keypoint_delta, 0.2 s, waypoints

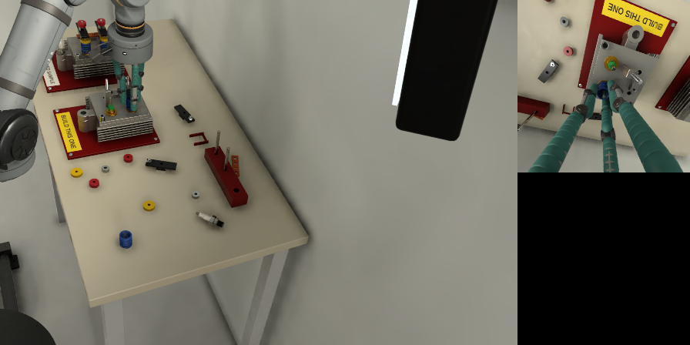R -191 860 1075, 0 100 0, -100 0 9, 24. Base. Camera 1808, 10 70 71, 99 -15 0

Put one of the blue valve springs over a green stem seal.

R500501500509500500491500502 B500500499
